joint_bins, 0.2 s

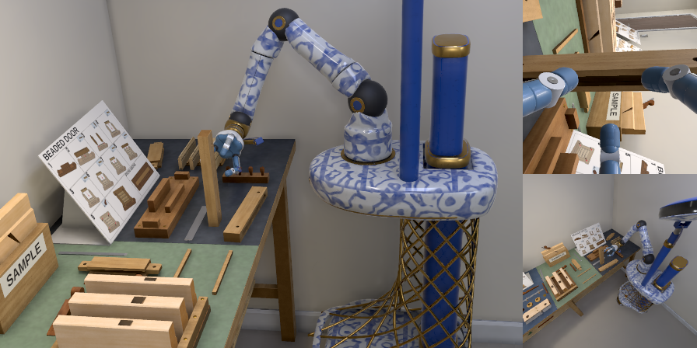R joints 29 49 26 117 71 70 -124, 456 201 149, 0 100 -10, 56 8 82, 57, tips 0 -37 146, 32 18 146, -31 18 146. Torso joints 562. Base. Camera -62 1806 908, 22 -88 -43, -98 -21 -8

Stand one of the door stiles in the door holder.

128 129 129 127 128 128 127 101 128 128 128 128 128 128 128 128 128 128 128 128 128
